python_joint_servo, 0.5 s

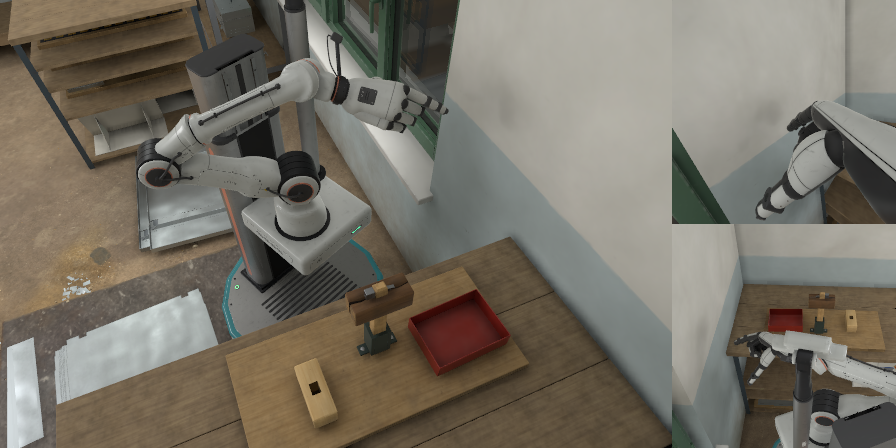R joints -58 -74 146 -35 47 63, 244 268 303, 14 77 -62, 97 3 26, 99, tips 21 -16 175, 21 148 176, 8 62 109, -14 56 100, -31 55 87. Torso joints 325. Camera 812 -535 1031, -47 42 -78, 71 70 -4
arm.servo_j([-1.012, -1.293, 2.546, -0.604, 0.824, 1.093])
arm.gripper.move(0.099)
arm.move_thumb(0.021, -0.016, 0.175)
arm.move_index(0.021, 0.148, 0.176)
arm.move_middle(0.008, 0.062, 0.109)
arm.move_ring(-0.014, 0.056, 0.100)
arm.move_little(-0.031, 0.055, 0.087)
torso.move(0.325)

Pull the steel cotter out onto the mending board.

arm.servo_j([-1.017, -1.275, 2.532, -0.615, 0.839, 1.085])
arm.gripper.move(0.090)
arm.move_thumb(0.021, -0.010, 0.176)
arm.move_index(0.021, 0.136, 0.178)
arm.move_middle(0.008, 0.062, 0.105)
arm.move_ring(-0.014, 0.057, 0.094)
arm.move_little(-0.030, 0.055, 0.085)
